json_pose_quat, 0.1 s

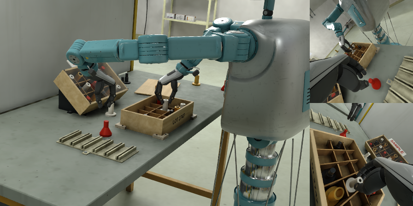R 411 121 84, 0 -1 -100, 76 65 -1, 15, tips 15 32 124, 24 62 125, 6 62 125. L 439 470 133, 0 0 -100, 17 99 0, 15, tips 15 -31 125, 23 -62 125, 7 -62 125. Base. Camera -604 1565 628, 57 -76 -30, -78 -61 8
{"right": {"position": [0.411, 0.121, 0.084], "rotation": [0.000, 0.418, 0.908, -0.005], "gripper": 0.015, "thumb": [0.015, 0.032, 0.124], "index": [0.024, 0.062, 0.125], "middle": [0.006, 0.062, 0.125]}, "left": {"position": [0.439, 0.470, 0.133], "rotation": [0.000, 0.086, 0.996, -0.001], "gripper": 0.015, "thumb": [0.015, -0.031, 0.125], "index": [0.023, -0.062, 0.125], "middle": [0.007, -0.062, 0.125]}, "base": [0.000, 0.000, 0.000]}

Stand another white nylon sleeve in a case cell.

{"right": {"position": [0.411, 0.121, 0.069], "rotation": [0.001, 0.418, 0.908, -0.004], "gripper": 0.000, "thumb": [0.015, 0.040, 0.122], "index": [0.023, 0.057, 0.124], "middle": [0.006, 0.058, 0.123]}, "left": {"gripper": 0.016}}
